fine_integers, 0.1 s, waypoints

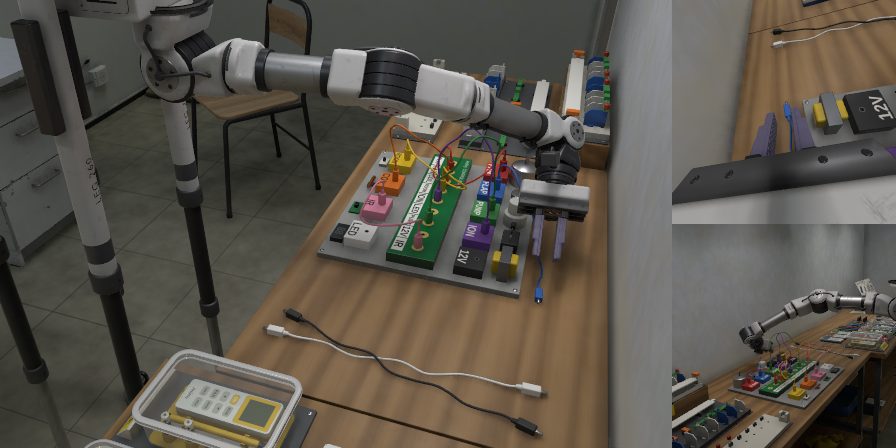R 880 3 61, 1 -82 -58, -100 -1 0, 22. Base. Camera 799 -908 677, -25 80 -55, 95 30 0
88016,279,6058,16576,-16382,8637,2181,0,0,0

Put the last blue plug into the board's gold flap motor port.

87955,-2883,3058,16706,-16453,8516,2181,-27,-6,-1
